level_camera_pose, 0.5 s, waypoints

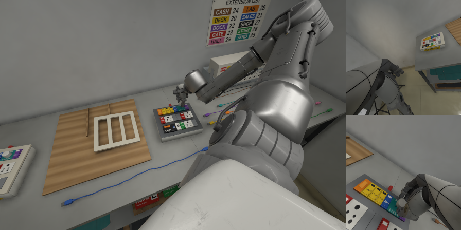R 48 547 626, 0 100 0, -27 0 96, 22, tips 15 32 135, 25 70 135, 7 70 136, -11 44 69. L -622 332 -311, 0 100 0, 79 0 -61, 104, tips 9 10 133, 25 -112 135, 6 -113 135, -11 -113 131. Base. Head -52 46. Camera 642, 0 72 70, 100 0 0
R512637407500600500473500596022t500500500i500500500m500500500r500500500 L344583172500600500579500439104t500500500i500500500m500500500r500500500 B500500500 E500500

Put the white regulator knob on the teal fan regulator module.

R512640406498600498473501596020t500501500i500500501 E501500
